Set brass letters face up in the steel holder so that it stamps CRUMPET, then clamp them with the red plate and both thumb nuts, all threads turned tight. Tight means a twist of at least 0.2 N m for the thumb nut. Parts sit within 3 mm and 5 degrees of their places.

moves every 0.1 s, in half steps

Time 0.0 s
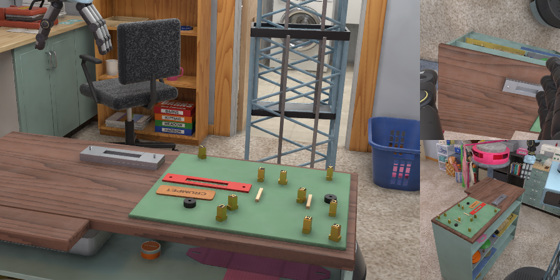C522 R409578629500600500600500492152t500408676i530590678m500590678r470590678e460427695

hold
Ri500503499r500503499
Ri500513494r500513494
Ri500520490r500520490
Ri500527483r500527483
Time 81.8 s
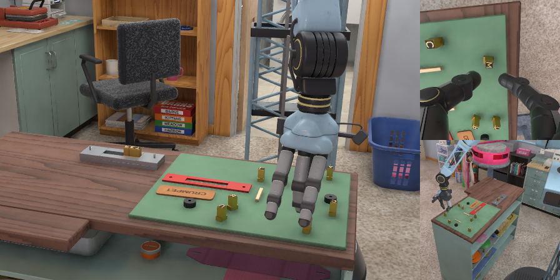C522 R551625493498600495461495408025t500474676i530624657m500523678r470624657e548467571

Re497506501
hold
hold
hold
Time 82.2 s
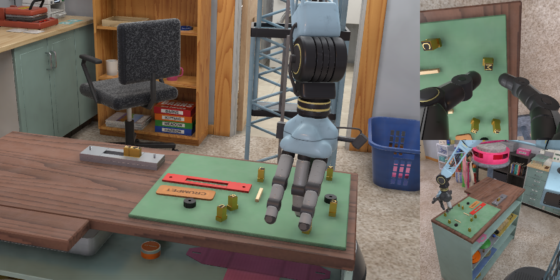C522 R551626493498600494462494408025t500474676i530624657m500523678r470624657e548468571

hold
hold
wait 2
R509522497t500503500m500496500
R519540493500502500500t500507500m500495500
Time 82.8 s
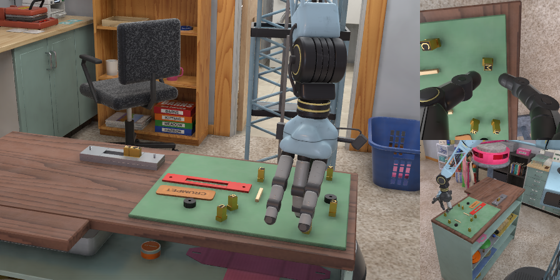C522 R552627493498600494462494408024t500475676i530624657m500522678r470624657e549470571

R515536496t500504500m500494500
R504518498t500505500m500494500
Rt500504500m500495500
R499502502t500504500
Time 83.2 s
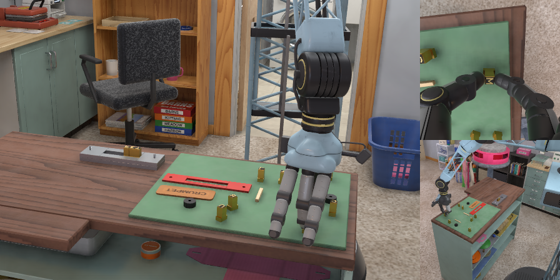C522 R554632492498600494461494408012t500481676i530624657m500516679r470624657e550475571

Rt500502499i500499501m500495498r500499501
Rt500506497i500494505m500488494r500494505
Rt500509496i500493506m500483492r500493506
Ri500492506m500485494r500492506
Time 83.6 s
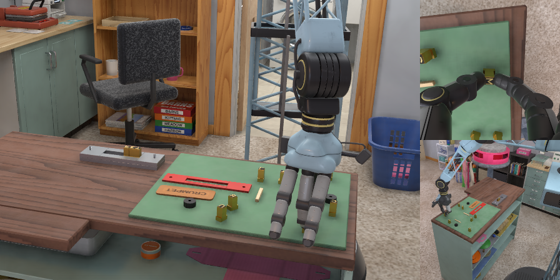C522 R554633492498600494461494408009t500482675i530620661m500514677r470620661e550475571

Rt500510496i500492506m500484493r500492506
Ri500492506m500483493r500492506
R500498500t500511496i500492505r500492505
Ri500492505r500492505
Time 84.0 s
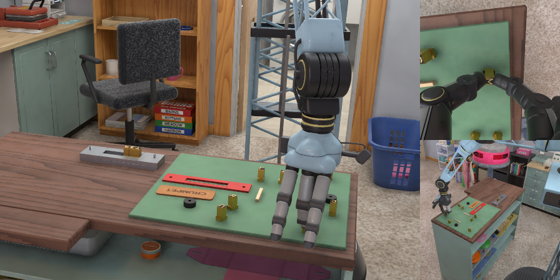C522 R554633492498600494461494408009t500482675i530610668m500514677r470610668e550475571

R501498498i500492505r500492505
Ri500492505r500492505
Ri500492504r500492504
hold
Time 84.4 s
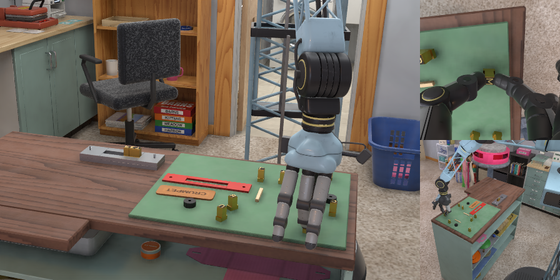C522 R554632492498600494461494408008t500482675i530600674m500514677r470600674e551475571

R499488502i500495502r500496502
R499466502i500496502r500496501
R490442508
R477422520
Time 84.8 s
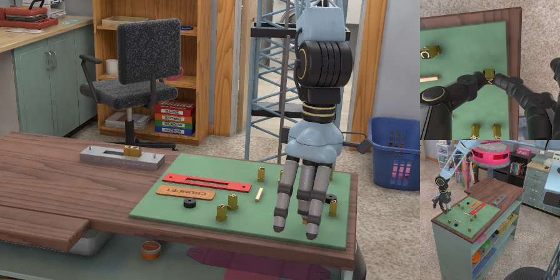C522 R553626493498600494461494408008t500482675i530595676m500514677r470594676e550468571

R453424538500498500500
R428446560
R412474573503496499500
R407490577503496499500e424462531
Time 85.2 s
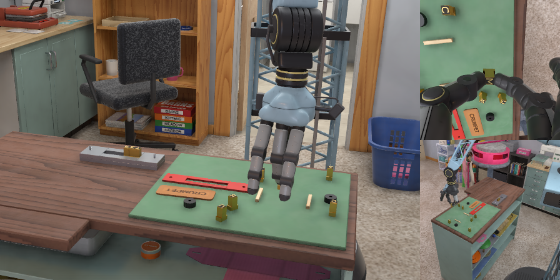C522 R539614505498600494463493408008t500482675i530594677m500514677r470594676e540451576

R406498579503496499500e422470534
R406498579500496500500e425472536
R408500580500494500500
R406500579
